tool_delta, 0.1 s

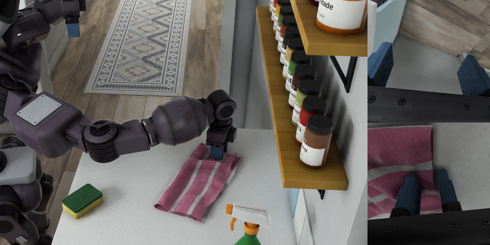R 116 976 1181, 2 100 2, 40 -2 92, 28. L -359 721 1512, 0 100 0, -20 0 98, 94. Camera 990, 0 59 81, 100 -1 0

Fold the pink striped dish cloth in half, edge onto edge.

R499497501500500500486 L500500500
